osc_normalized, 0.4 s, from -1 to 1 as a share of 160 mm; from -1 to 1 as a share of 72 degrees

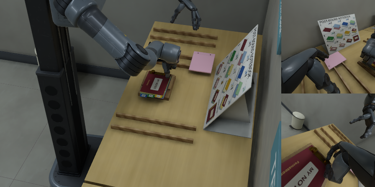R 389 51 46, 0 -1 -100, -9 100 -1, 4, tips 16 31 107, 25 58 108, 6 45 63, -13 42 57. L 436 299 158, -17 -45 -88, -96 27 5, 96, tips 17 12 122, 29 -105 124, 6 -107 125, -18 -107 121. Base. Camera 552 -1443 1288, -14 73 -67, 98 17 -2

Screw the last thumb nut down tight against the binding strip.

[-0.007, -0.009, -0.001, 0.005, 0.003, -0.504, 1.00, 0.000, 0.000, 0.000, 0.000, 0.000, 0.000, 0.000, 0.000, 0.000, -0.001, 0.013, -0.010, 0.000, 0.000, 0.000, 0.000, 0.000, 0.000, -1.00, 0.000, 0.000, 0.000, 0.000, 0.000, 0.000, 0.000, 0.000, 0.000, 0.000, 0.000, 0.000, 0.000, 0.000, 0.000]
